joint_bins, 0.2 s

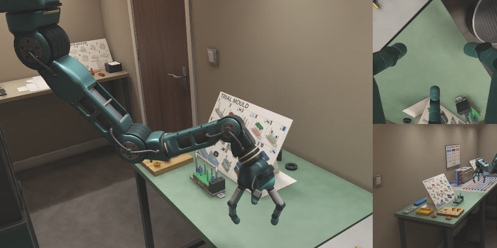R joints 39 32 77 -18 -73 -153, 476 -359 153, 1 1 -100, -41 91 0, 92, tips 0 -54 152, 48 27 153, -47 27 152. Torso joints 831. Base. Camera -3 -961 746, 40 83 -39, 88 -46 -7

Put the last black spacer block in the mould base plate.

113 117 147 106 108 159 160 128 128 128 128 128 128 128 128 128 128 128 128 128
